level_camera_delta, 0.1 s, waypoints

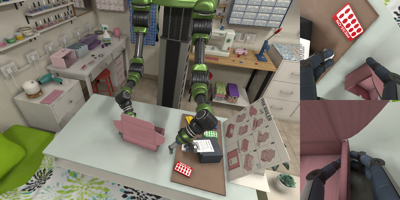R -143 824 670, -22 70 -68, -95 0 31, 6, tips 0 -16 144, 12 7 147, -12 7 145. L 162 744 516, -11 99 10, -94 -7 -34, 71, tips 0 45 146, 12 -44 146, -12 -43 147. Base. Camera 1156, 1 63 78, 100 -2 0

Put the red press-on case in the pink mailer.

R500503500500499500494t500503499i500494497m500498499 L508506462502447488499t500501500i500500500m500501500 B500500500
